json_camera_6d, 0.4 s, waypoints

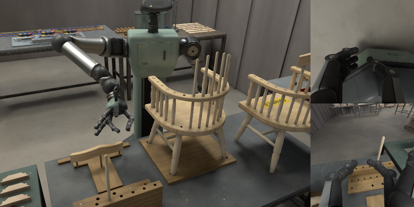R -133 101 1093, 30 76 -58, -94 14 -31, 23, tips 0 -21 145, 23 103 129, 0 19 147, -23 102 129. L 232 299 2270, -5 88 48, 13 48 -87, 20, tips 0 20 145, 23 -18 146, 0 -18 146, -23 -18 146. Base. Camera 1566, 3 -87 -48
{"right": {"position": [-0.133, 0.101, 1.093], "rotation": [0.156, -0.634, -0.757, -0.942, 0.136, -0.308], "gripper": 0.023, "thumb": [0.000, -0.021, 0.145], "index": [0.023, 0.103, 0.129], "middle": [0.000, 0.019, 0.147], "ring": [-0.023, 0.102, 0.129]}, "left": {"position": [0.232, 0.299, 2.270], "rotation": [0.990, -0.022, 0.140, 0.133, 0.481, -0.867], "gripper": 0.020, "thumb": [0.000, 0.020, 0.145], "index": [0.023, -0.018, 0.146], "middle": [0.000, -0.018, 0.146], "ring": [-0.023, -0.018, 0.146]}, "base": [0.000, 0.000, 0.000]}

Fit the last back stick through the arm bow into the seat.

{"right": {"position": [-0.199, 0.241, 1.051], "rotation": [0.155, -0.636, -0.756, -0.941, 0.137, -0.308], "gripper": 0.023, "thumb": [0.000, -0.021, 0.145], "index": [0.023, 0.103, 0.129], "middle": [0.000, 0.020, 0.147], "ring": [-0.023, 0.102, 0.129]}, "left": {"position": [0.232, 0.299, 2.270], "rotation": [0.990, -0.022, 0.140, 0.133, 0.480, -0.867], "gripper": 0.020, "thumb": [0.000, 0.020, 0.145], "index": [0.023, -0.019, 0.147], "middle": [0.000, -0.019, 0.147], "ring": [-0.023, -0.019, 0.147]}, "base": [0.000, 0.000, 0.000]}
